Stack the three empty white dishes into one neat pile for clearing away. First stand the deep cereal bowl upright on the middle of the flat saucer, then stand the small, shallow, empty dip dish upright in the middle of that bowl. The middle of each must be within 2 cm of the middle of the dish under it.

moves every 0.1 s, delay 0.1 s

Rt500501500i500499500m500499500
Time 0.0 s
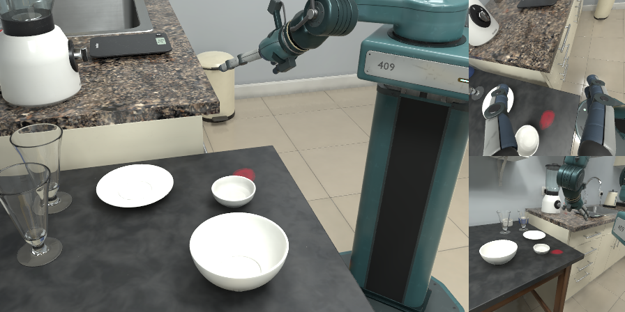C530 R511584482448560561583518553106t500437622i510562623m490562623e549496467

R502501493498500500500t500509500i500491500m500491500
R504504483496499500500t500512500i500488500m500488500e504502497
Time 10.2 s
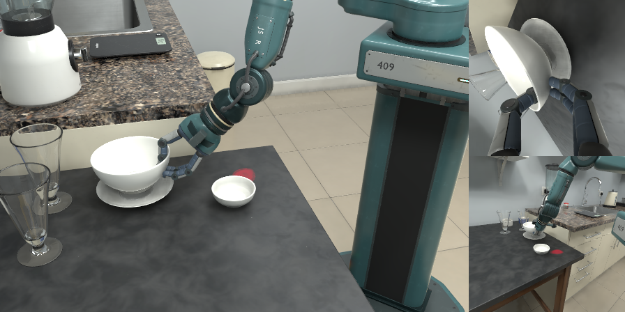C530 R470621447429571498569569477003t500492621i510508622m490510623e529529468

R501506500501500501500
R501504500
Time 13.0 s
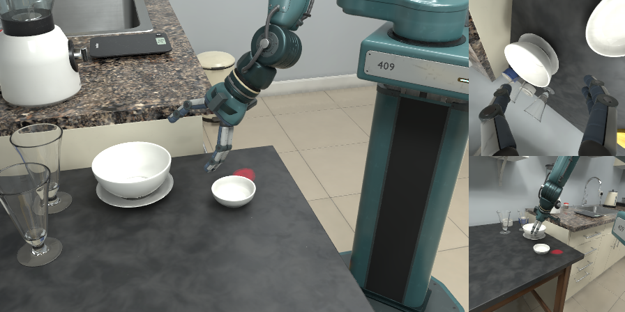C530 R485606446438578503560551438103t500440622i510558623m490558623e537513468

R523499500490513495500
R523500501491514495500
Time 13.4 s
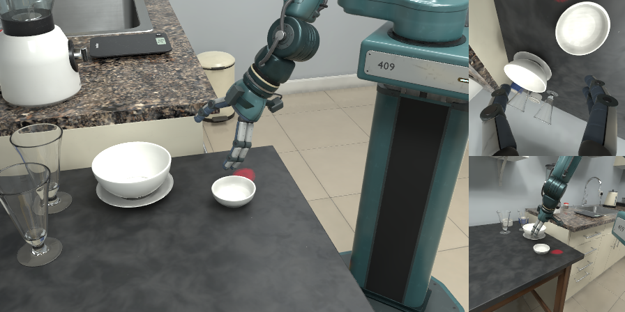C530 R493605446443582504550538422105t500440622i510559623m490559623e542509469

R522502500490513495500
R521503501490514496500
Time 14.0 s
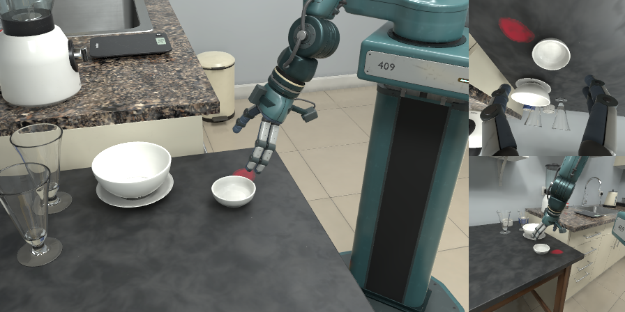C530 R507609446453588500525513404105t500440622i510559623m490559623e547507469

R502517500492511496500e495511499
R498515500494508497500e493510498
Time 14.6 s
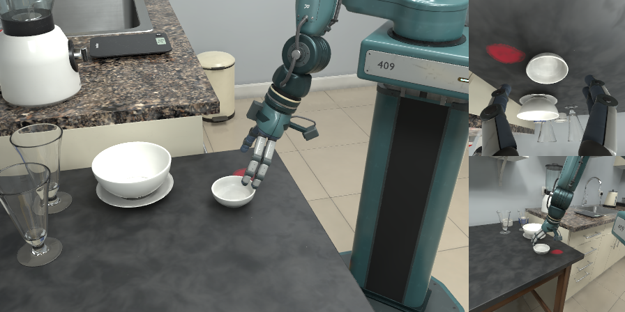C530 R508618446458591497507500400105t500440622i510559623m490559623e544513468

hold
R497507499
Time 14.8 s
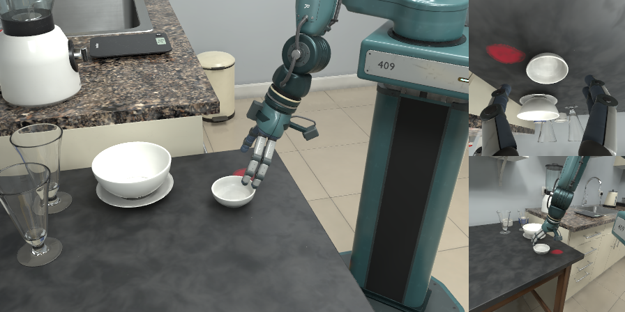C530 R508618446458591497507499400105t500440622i510559623m490559623e544513468

R492516499e491514494
R490520499500499501500e489518492
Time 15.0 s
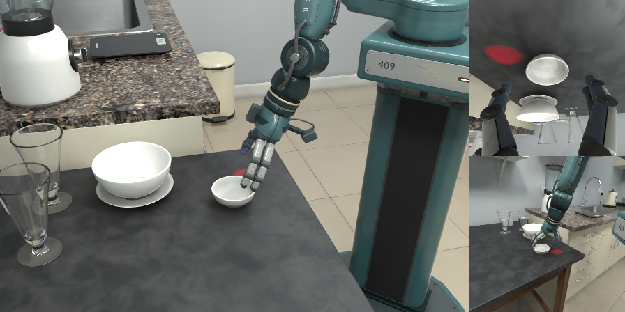C530 R507620446458591497507500400105t500440622i510559623m490559623e543515467

R490520498e492521495
R492518499
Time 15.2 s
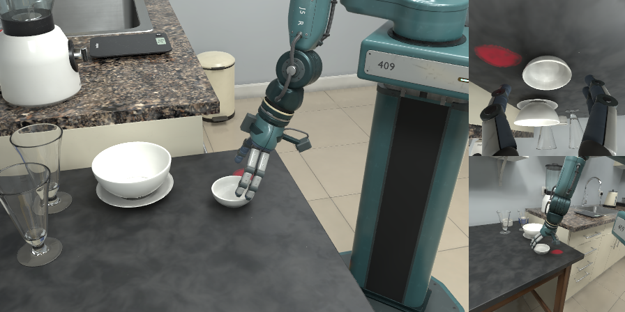C530 R505625445458591497508500400105t500440622i510559623m490559623e541519465

R494514500
R496510500500500501500
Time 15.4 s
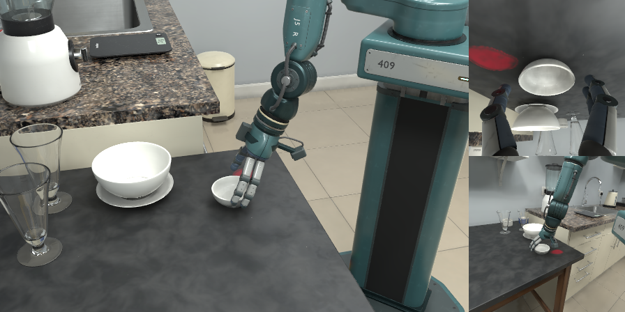C530 R503629445458591497508500400105t500440622i510559623m490559623e539523465

R497507499
hold
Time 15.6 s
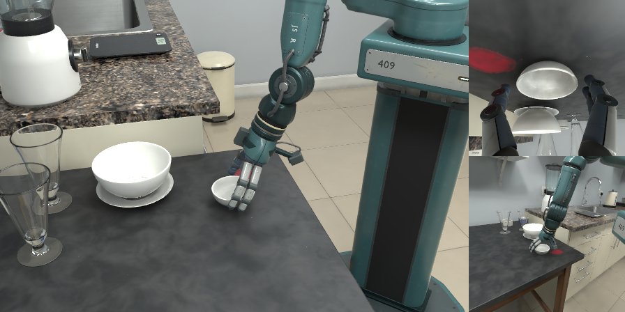C530 R502631445457590497508500400105t500440622i510559623m490559623e539526465

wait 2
Rt500506500i500495500m500495500
hold
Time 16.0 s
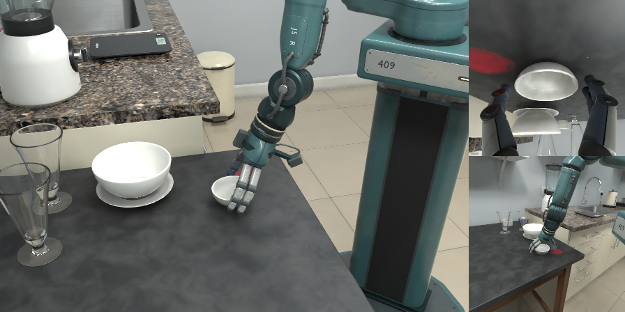C530 R502631445457590497508500400105t500440622i510559623m490559623e538527465

Ri500495500m500495500
R500500500t500503500i500496500m500496500
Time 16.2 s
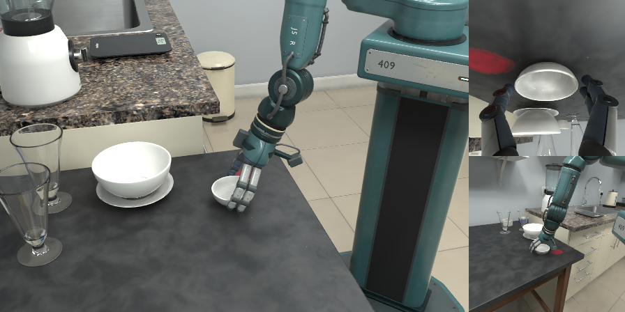C530 R502631445457590497508500400093t500446622i510553623m490553623e538526465

Ri500496500m500496500
Rt500502500i500496500m500496500
Rt500502500i500496500m500496500
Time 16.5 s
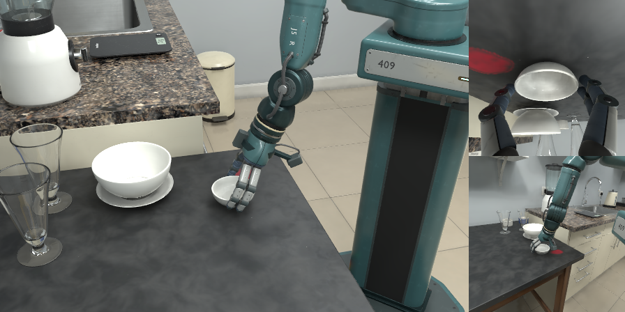C530 R502631445457590497508500400091t500447623i510552623m490552623e538527465

Rt500503500i500495500m500495500
Rt500503500i500495500m500495500
Rt500503500i500495500m500495500
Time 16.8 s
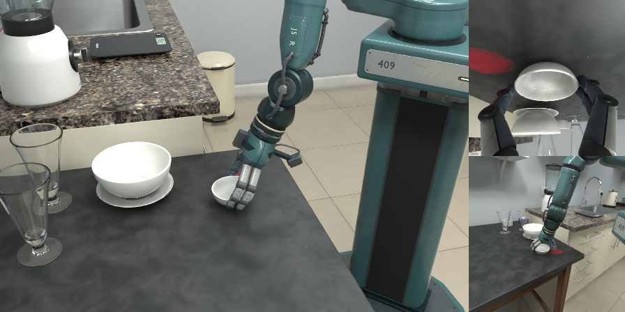C530 R502631445457590497508500400085t500449623i510548623m490548623e538527465

Rt500503500i500495500m500495500
Rt500503500i500495500m500495500
Rt500500499i500499500m500499500
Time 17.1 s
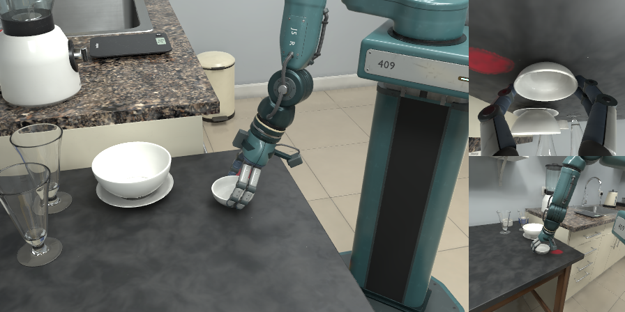C530 R502631445457590497508500400079t500451622i510544623m490544623e538527465

Rt500505500i500497500m500497500
Rt500510501i500494500m500494500
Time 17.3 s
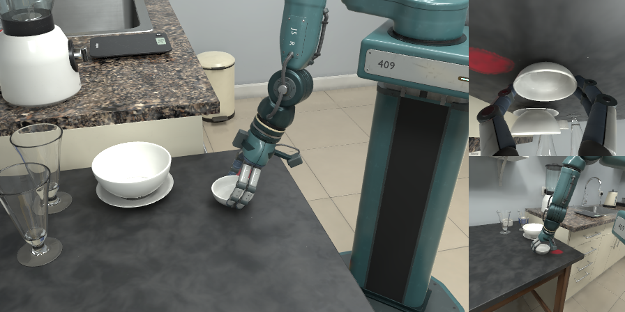C530 R502631445457590497508500400079t500451622i510544623m490544623e538527465

Rt500512501i500492500m500492500
R501495500
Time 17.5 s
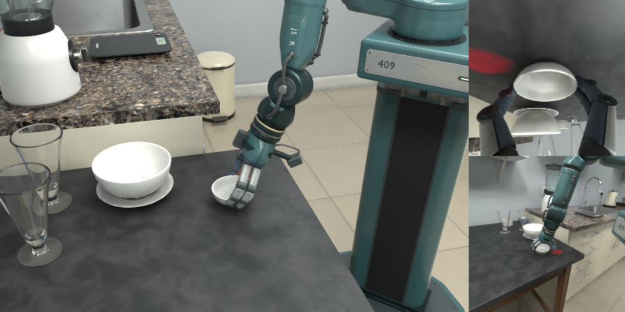C530 R502631445457590497508500400077t500452622i510543623m490544623e538527465

R501487500t500513500i500490500m500489500
R500476500500501500500
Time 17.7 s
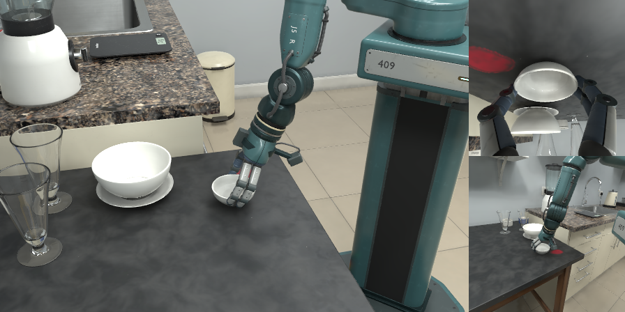C530 R502630445457590497508500400077t500453622i510543623m490544623e538526465

R499465500500502500500
R494458501500504500500i500489500
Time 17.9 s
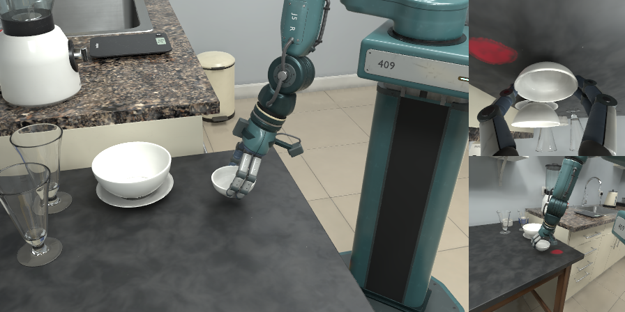C530 R502625445457590497507500400076t500453622i510543623m490544623e539521465

R486455502501507500500
R475461503501509500500
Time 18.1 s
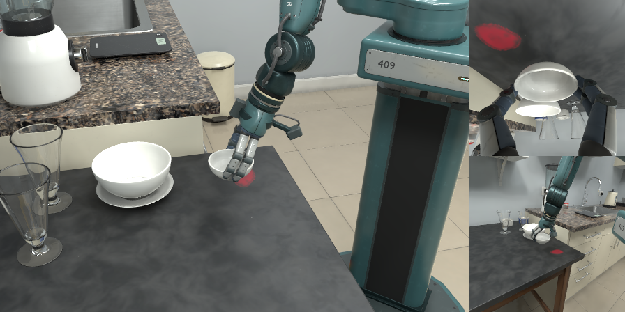C530 R500614445457590498503500400076t500453622i510543623m490544623e539513466

R463472504500509500500
R455483505500508500500
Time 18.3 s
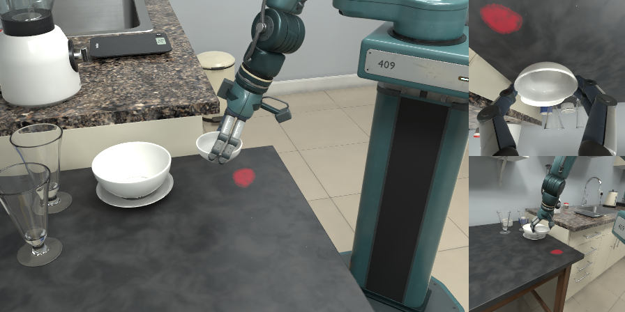C530 R493606446458591502496500400076t500453622i510543623m490544623e536505467

R451492506500509500500
R449498507500509501500
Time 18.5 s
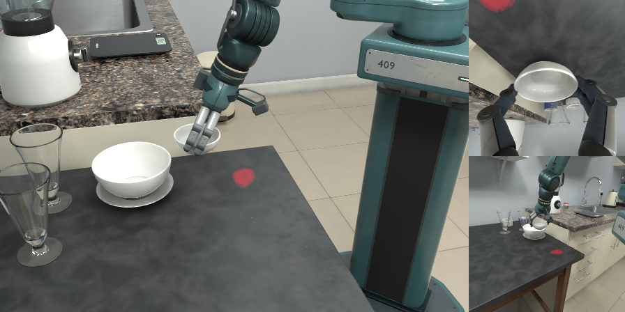C530 R485603447458591503492500400076t500453622i510543623m490544623e531503467

R449502508501509501500
R452505508501508501500
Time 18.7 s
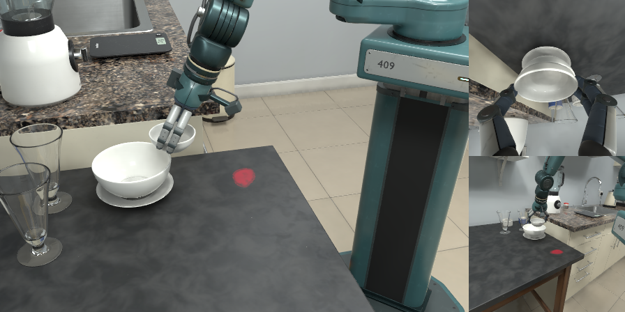C530 R471603449459591507483500401076t500453622i510543623m490544623e525505466

R458510507500507501500
R468512506500506501500
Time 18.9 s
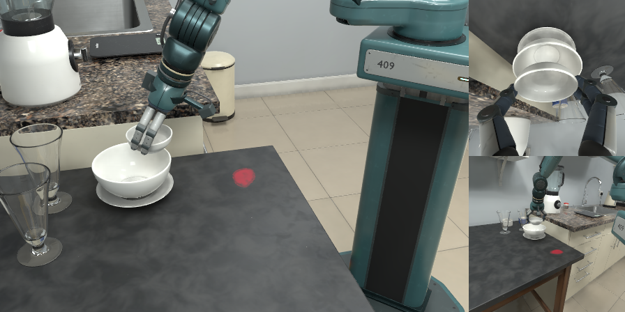C530 R463604450459591510479501402076t500453622i510543623m490544623e519510464

R481512504
R491509502500501501500
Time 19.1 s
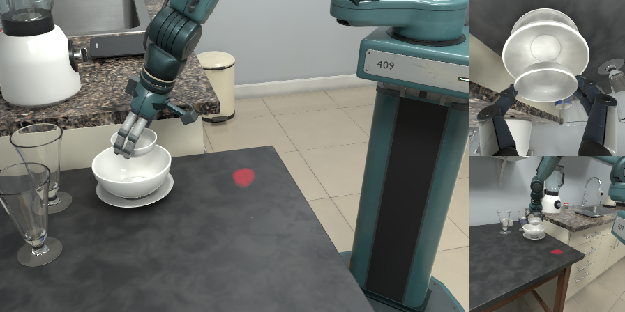C530 R456607451460591511474500403076t500453622i510543623m490544623e515515463

hold
R500500501
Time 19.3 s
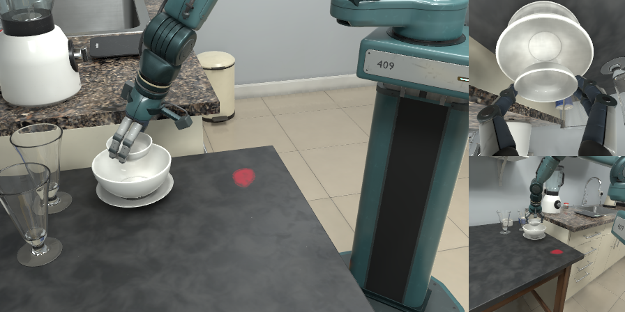C530 R453610451459591512473500404076t500453622i510543623m490544623e513518463

hold
hold
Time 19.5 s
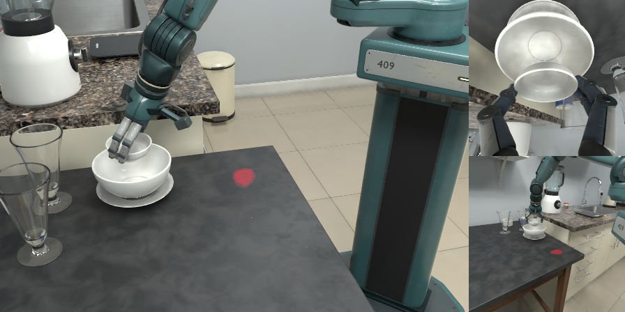C530 R453610451459590512473500404076t500453622i510543623m490544623e513518463

hold
R502509500
R503519500
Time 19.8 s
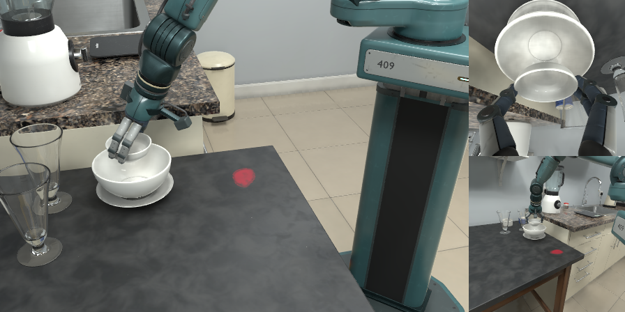C530 R453610451459590512473500404076t500453622i510543623m490544623e513518463

R502523500
R501523501
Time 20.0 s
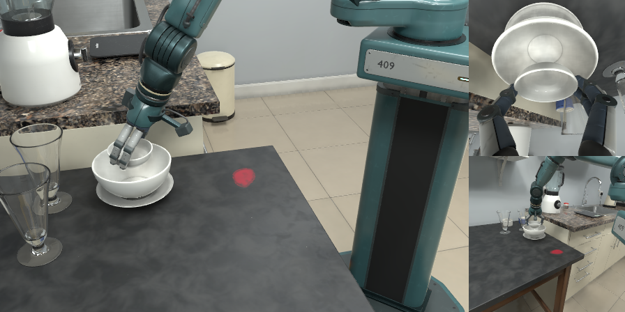C530 R453615451459591512473500404076t500453622i510543623m490544623e512521463

R501520501
R502516500
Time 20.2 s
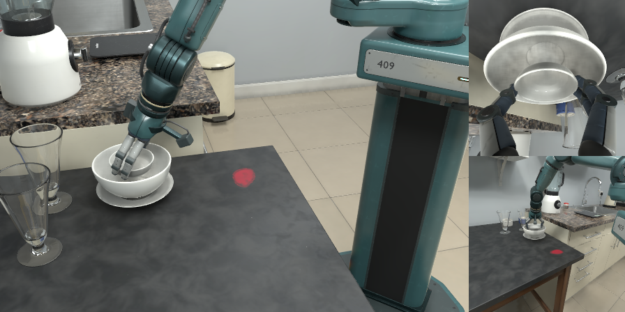C530 R453620451459590512473500404076t500453622i510543623m490544623e510525462

R502512500
R501508501
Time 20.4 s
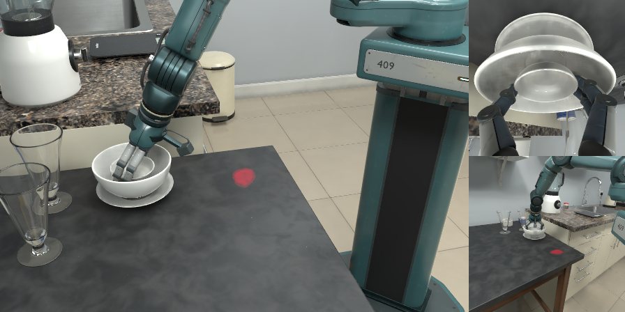C530 R453623451459591512473500404076t500453622i510543623m490544623e510528462

R501503501
hold
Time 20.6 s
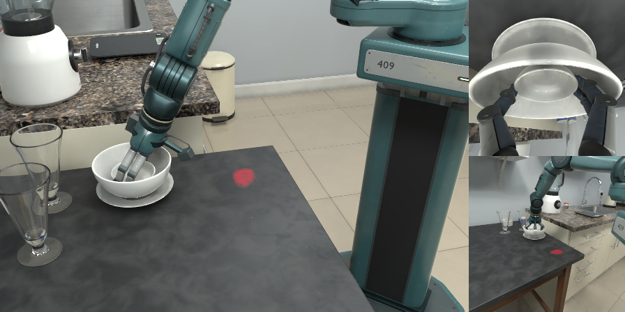C530 R453626451459590512473500404076t500453622i510543623m490544623e509530461

hold
hold
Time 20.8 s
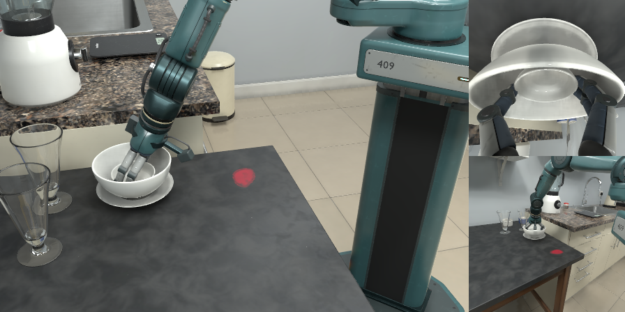C530 R453627451459590512473500404076t500453622i510543623m490544623e509531461

Rt500509501i500492500m500492500
R501499500t500503500i500497500m500497500
Rt500499500i500501500m500501500
Rt500498500i500502500m500502500
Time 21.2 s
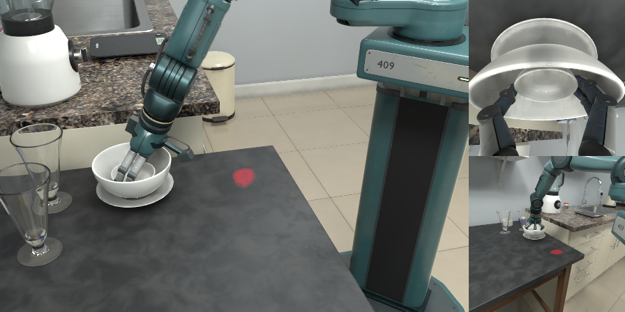C530 R453627451459590512473500404077t500453622i510543623m490544623e509531461

Rt500497500i500503500m500503500
Rt500497500i500504500m500504500
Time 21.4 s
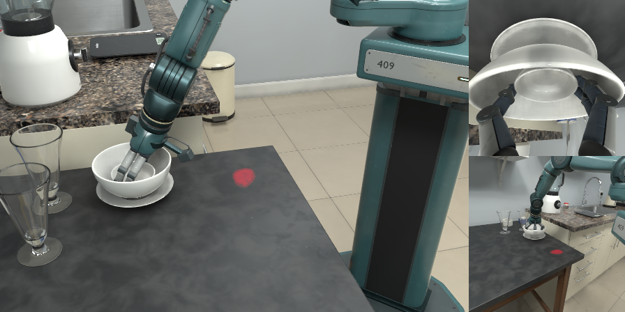C530 R453627451459590512473500404080t500451622i510545623m490546623e509531461

hold
Rt500499500i500503500
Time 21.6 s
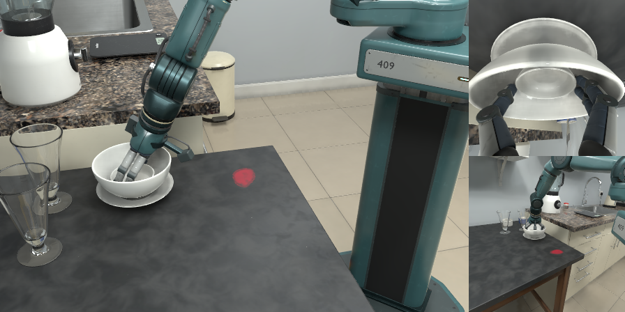C530 R453626451459590512473500404085t500449622i510546623m490548623e509531461

Ri500503500
Ri500504500
R501498500
R501493500i500504500
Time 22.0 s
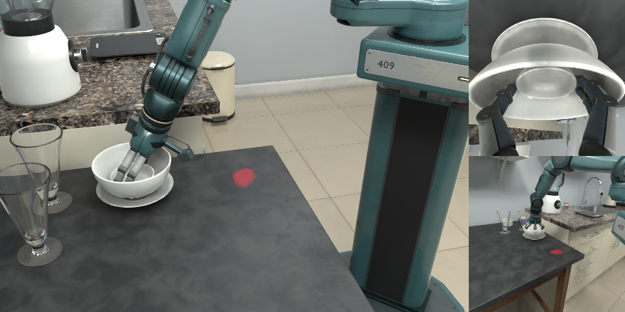C530 R453626451459590512473500404085t500449622i510547623m490549623e509531461

R501486500i500504499
R502477501i500501500
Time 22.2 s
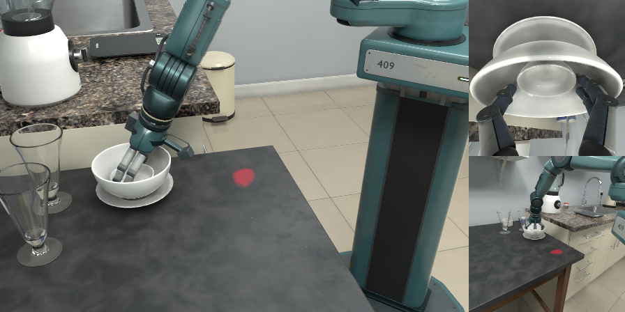C530 R453625451459590512473500404087t500449622i510549623m490549623e509530461

R502470501t500501500i500499500
R502462500
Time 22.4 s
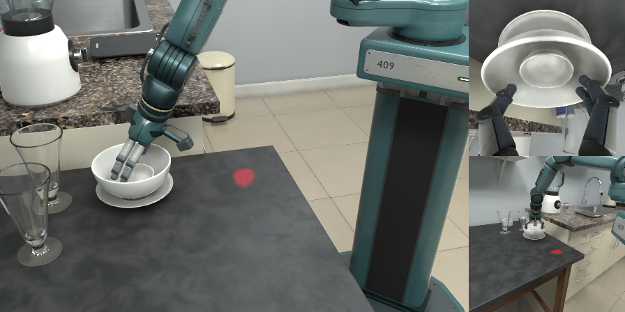C530 R453621451459590512473500404087t500449622i510551623m490549623e510526462

R504457499
R509455498e518471508
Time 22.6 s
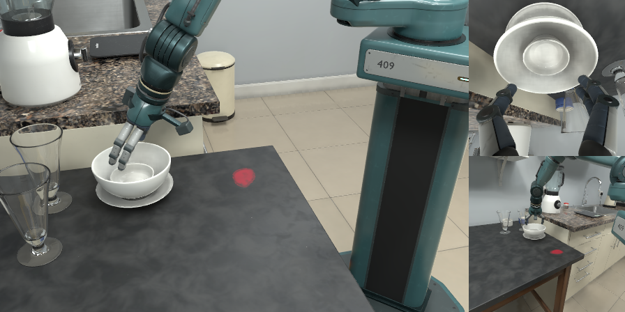C530 R454610451459590511473500404086t500449622i510550623m490549623e512519463

R514456497e521471507
R518462497
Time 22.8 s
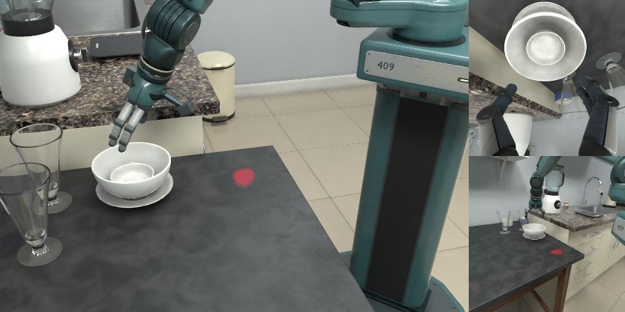C530 R456600450459590512473500404086t500449622i510550623m490549623e516513464

R518470495
R515480495
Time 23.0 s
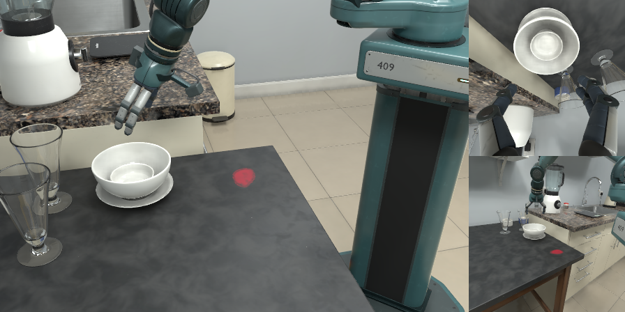C530 R460592450459590511473500404086t500449622i510550623m490549623e521506465

R511487497
R506493499
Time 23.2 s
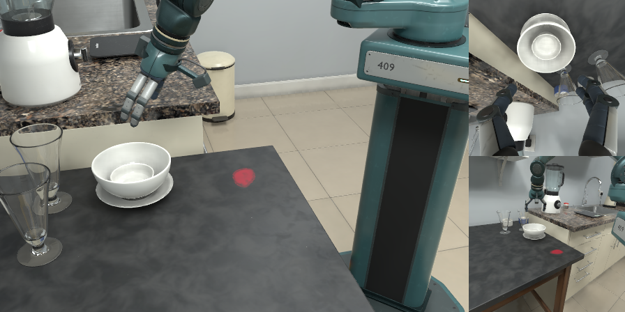C530 R462589449459590512473500404086t500449622i510550623m490549623e524503466

hold
hold
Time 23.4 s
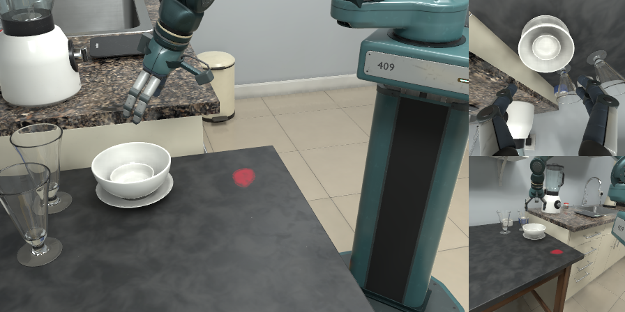C530 R463588448459590512473500404086t500449622i510550623m490549623e526501466

hold
hold
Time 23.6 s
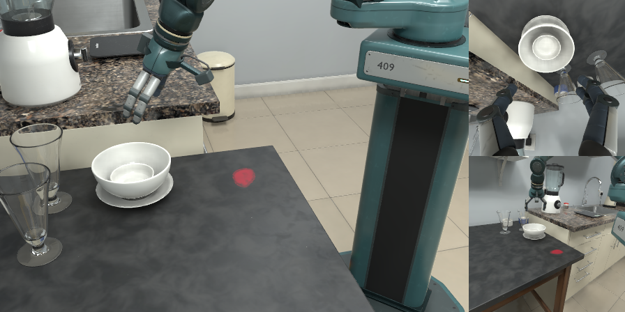C530 R463588448459590512473500404086t500449622i510550623m490549623e526501466

hold
hold
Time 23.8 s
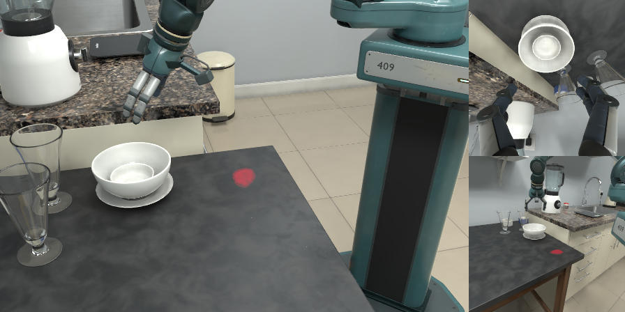C530 R463588448459590512473500404086t500449622i510550623m490549623e526502466

hold
hold
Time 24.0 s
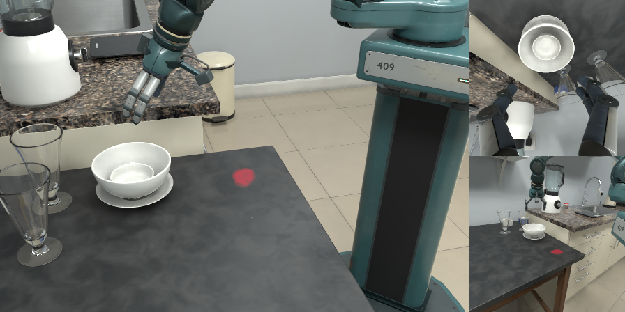C530 R463588448459590512473500404086t500449622i510550623m490549623e526502466

done
